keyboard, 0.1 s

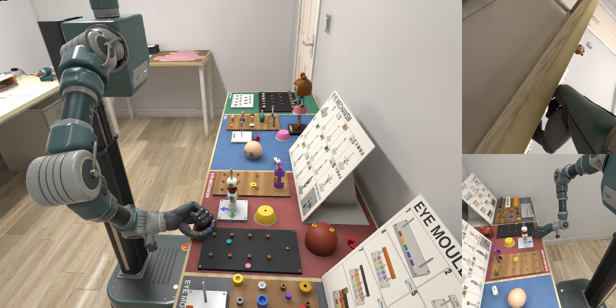R -73 603 582, 86 3 -51, 51 0 86, 3, tips 18 33 106, 19 58 108, 7 43 69, -10 41 61, -22 40 55. Base. Camera 615, -2 52 85, 100 4 0

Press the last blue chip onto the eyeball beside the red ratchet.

> f1 s1 x2
